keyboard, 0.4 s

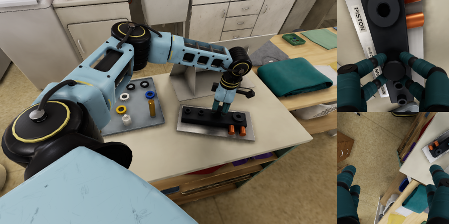R 476 110 132, 0 100 0, -69 0 72, 112, tips 19 -66 131, 19 66 131, -19 66 131, -19 -66 131. L 201 508 409, 0 100 0, -34 0 -94, 19, tips 21 18 130, 19 -17 130, -19 -14 129, -19 16 129. Base. Head 46 52. Camera 598, 0 79 61, 100 0 0

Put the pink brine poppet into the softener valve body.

R> d1 s1 L> s1 z15 thumb -1 1 0 index 0 -1 0 ring 0 1 0
